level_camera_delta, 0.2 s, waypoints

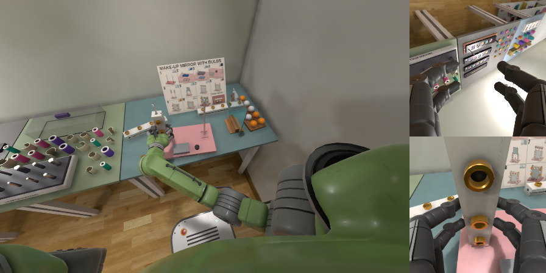R -219 553 431, -12 37 92, 99 0 13, 42, tips 18 -27 146, 18 30 146, -18 31 146, -18 -27 146. L -837 347 -59, -69 69 23, -73 -63 -29, 56, tips 19 36 147, 18 -36 146, -18 -36 147, -18 35 147. Base. Camera 1465, 0 82 57, 100 0 0

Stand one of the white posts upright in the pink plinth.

R501500498500500499504t500495500i500503500m500503500r500495500 L500500500501500500501t500500500i500500500m500500500r500500500 B500500500
